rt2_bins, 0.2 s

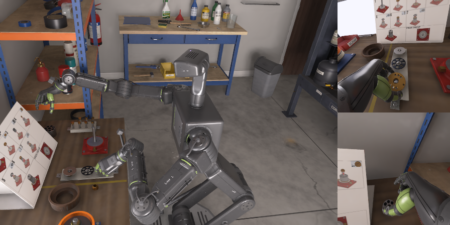R 756 -293 168, 23 40 -89, 86 -51 0, 49, tips 15 3 125, 15 90 125, 6 44 75, -10 40 66, -21 39 60. L 448 40 28, 20 -41 -89, -91 -42 -1, 36, tips 15 -11 125, 15 -81 125, 6 -44 67, -10 -40 59, -21 -40 53. Base. Camera 370 1039 992, -18 -82 -54, -98 17 6

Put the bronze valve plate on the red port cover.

0 123 124 104 128 128 126 126 128 128 128 128 128 128 128 128 128 128 128 128 128 128 128 128 127 143 127 128 124 199 128 128 128 128 128 128 128 128 127 128 127 127 128 127 127 128 128 128
